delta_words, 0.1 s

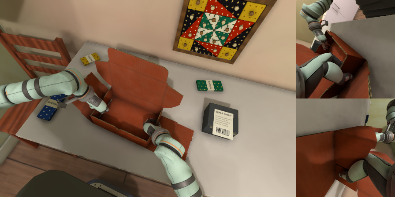R 70 632 285, 38 63 68, -91 10 41, 0, tips 14 30 104, 18 40 105, 3 40 104. L -160 632 335, -6 97 25, -90 -16 40, 0, tips 13 -29 104, 17 -38 104, 4 -39 105. Base. Camera 659, 5 84 54, 100 -6 0

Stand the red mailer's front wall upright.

R right 0 tipaway 2 tipright 1t505529485i497483491m500495498 L left 1 down 4 tipaway 0t505464480i498520488m501512492 B500500500
